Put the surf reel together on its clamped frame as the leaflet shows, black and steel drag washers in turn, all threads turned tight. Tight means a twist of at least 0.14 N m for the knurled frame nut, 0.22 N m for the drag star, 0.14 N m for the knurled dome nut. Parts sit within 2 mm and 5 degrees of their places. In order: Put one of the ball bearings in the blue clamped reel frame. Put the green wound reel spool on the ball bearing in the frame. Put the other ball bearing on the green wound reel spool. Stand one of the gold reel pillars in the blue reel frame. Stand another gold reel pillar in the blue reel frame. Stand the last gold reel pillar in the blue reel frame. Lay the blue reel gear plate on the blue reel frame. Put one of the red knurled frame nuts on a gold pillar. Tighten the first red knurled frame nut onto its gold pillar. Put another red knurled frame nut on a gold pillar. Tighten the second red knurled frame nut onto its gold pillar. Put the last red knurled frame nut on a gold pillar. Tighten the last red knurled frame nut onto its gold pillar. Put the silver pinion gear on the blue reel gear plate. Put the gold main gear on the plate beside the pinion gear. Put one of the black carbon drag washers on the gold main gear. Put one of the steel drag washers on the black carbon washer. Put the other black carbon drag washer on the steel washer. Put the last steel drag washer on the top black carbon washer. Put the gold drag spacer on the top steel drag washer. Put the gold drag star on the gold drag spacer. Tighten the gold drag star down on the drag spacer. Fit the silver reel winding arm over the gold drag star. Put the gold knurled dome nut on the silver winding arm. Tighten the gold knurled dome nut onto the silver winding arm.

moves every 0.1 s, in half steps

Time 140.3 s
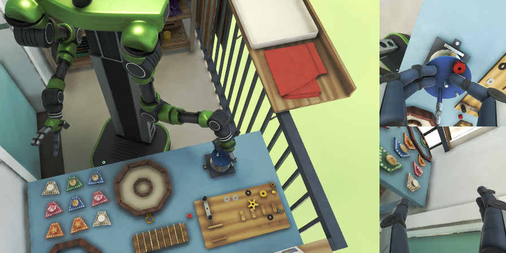C564 R354883408479514403471405492126t500425646i512574647m488574647e370853546 L557896409500600500562500421022t500520629i512481631m488481630e473874455

L531504472500498500500t500499500
L535502483500490500500t500501500
L528500496500480500500
L520500505500472500500m500501500
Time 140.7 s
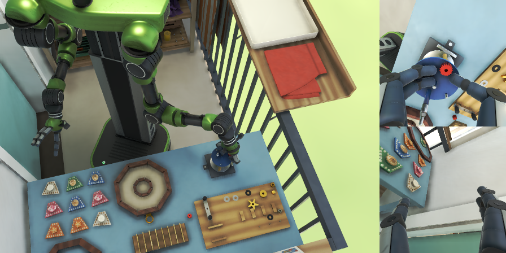C564 R355883408479514403471405492126t500425646i512574647m488574647e370853546 L561896405500600500565500424022t500520629i512481631m488480631e478874452

L516500506500466500500m500501500
L513502507500468500500
L510502507501472499500
L506502505501480499500
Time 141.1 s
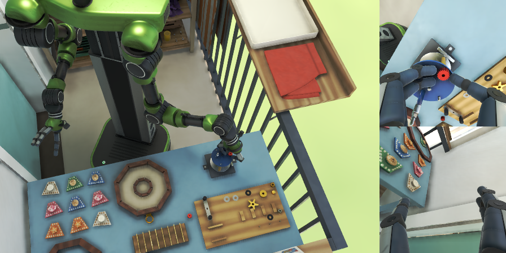C564 R355883408479514403471405492126t500425646i512574647m488574647e370853546 L564896406500600500577500436022t500520629i512481631m488481631e479874452

hold
hold
hold
hold
Lt500496500i500504500m500504500
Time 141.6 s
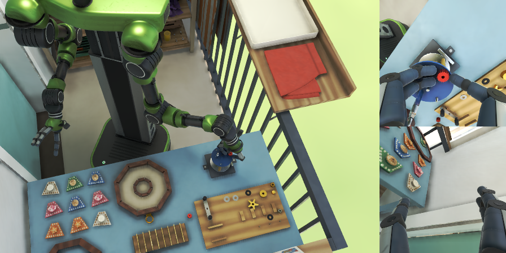C564 R355883408479514403471405492126t500425646i512574647m488574647e370853546 L564896407500600501580500440022t500520629i512481631m488481631e478874452

Li500505500m500505500
Lt500496500i500505500m500505500
Lt500501500i500505500m500505500
L500502500t500501500i500505500m500505500
